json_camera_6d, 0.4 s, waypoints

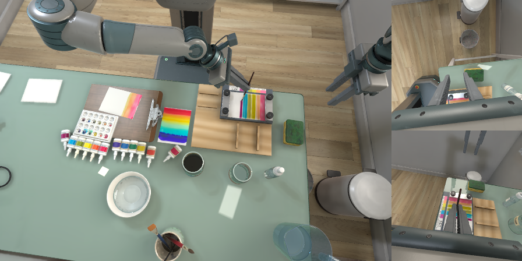R 178 -159 720, 71 32 63, -12 93 -34, 5. L 445 -114 658, 1 32 95, -8 95 -31, 40. Base. Camera 770, -1 -32 -95
{"right": {"position": [0.178, -0.159, 0.720], "rotation": [0.692, -0.164, -0.703, -0.121, 0.934, -0.336], "gripper": 0.005}, "left": {"position": [0.445, -0.114, 0.658], "rotation": [0.996, 0.077, -0.033, -0.084, 0.946, -0.314], "gripper": 0.040}, "base": [0.000, 0.000, 0.000]}

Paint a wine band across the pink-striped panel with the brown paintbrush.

{"right": {"position": [0.183, -0.188, 0.734], "rotation": [0.698, -0.149, -0.701, -0.115, 0.942, -0.315], "gripper": 0.000}, "left": {"position": [0.445, -0.114, 0.658], "rotation": [0.996, 0.077, -0.033, -0.084, 0.946, -0.314], "gripper": 0.040}, "base": [0.000, 0.000, 0.000]}
